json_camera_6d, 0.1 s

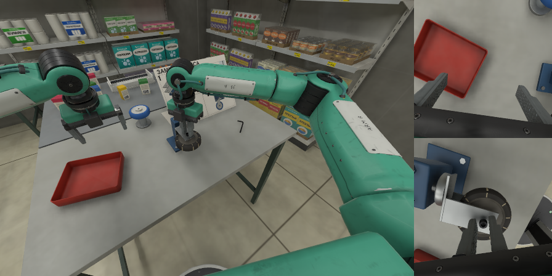R -72 -23 576, 0 73 68, 89 32 -34, 19. L -327 -19 495, -15 56 82, 83 -38 42, 110. Base. Camera 1377, 0 -73 -69
{"right": {"position": [-0.072, -0.023, 0.576], "rotation": [0.465, -0.603, 0.648, 0.885, 0.320, -0.338], "gripper": 0.019}, "left": {"position": [-0.327, -0.019, 0.495], "rotation": [-0.544, -0.736, 0.403, 0.825, -0.382, 0.416], "gripper": 0.110}, "base": [0.000, 0.000, 0.000]}

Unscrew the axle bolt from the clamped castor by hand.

{"right": {"position": [-0.072, -0.023, 0.577], "rotation": [0.826, -0.377, 0.418, 0.563, 0.562, -0.605], "gripper": 0.019}, "left": {"position": [-0.327, -0.019, 0.495], "rotation": [-0.544, -0.736, 0.403, 0.825, -0.381, 0.416], "gripper": 0.110}, "base": [0.000, 0.000, 0.000]}
